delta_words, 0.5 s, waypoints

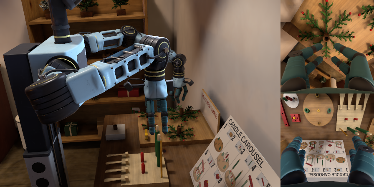R 30 394 716, 0 100 0, -6 0 100, 112, tips 19 -66 131, 19 66 131, -19 66 131, -19 -66 131. L 185 620 1342, -1 100 0, -67 -1 -74, 25, tips 19 23 130, 19 -18 129, -19 -18 129, -19 18 129. Base. Camera 752, -2 39 92, 100 5 0

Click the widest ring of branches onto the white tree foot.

R down 3 near 3 tipaway 0 L down 9 tipaway 0 open 14t500505502i500490502m500490502r500510502 B500500500
